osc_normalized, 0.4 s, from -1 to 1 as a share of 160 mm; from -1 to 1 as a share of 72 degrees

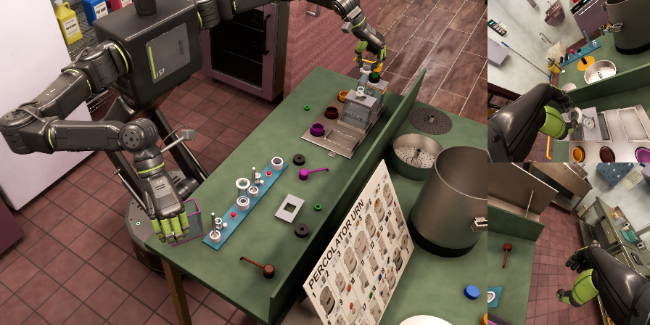R 541 -396 265, 1 0 -100, 93 -37 1, 50, tips 15 14 124, 21 79 125, 4 80 125, -12 80 122, -27 82 109. L 560 443 270, 0 0 -100, -90 -44 -1, 22, tips 15 -28 124, 24 -65 126, 6 -65 125, -10 -43 56, -22 -42 51. Base. Camera 1033 -721 1066, -45 52 -73, 76 65 -1

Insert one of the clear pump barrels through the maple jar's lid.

[0.000, 0.000, 0.000, 0.000, 0.000, 0.000, -0.05, 0.000, 0.000, 0.000, 0.000, 0.000, 0.000, 0.000, 0.000, 0.000, 0.000, 0.000, 0.000, 0.000, 0.000, 0.000, 0.011, 0.050, -0.044, 0.000, 0.000, 0.000, 0.84, 0.000, 0.000, 0.000, 0.000, 0.000, 0.000, 0.000, 0.000, 0.000, 0.000, 0.000, 0.000, 0.000, 0.000, 0.000, 0.000, 0.000, 0.000]
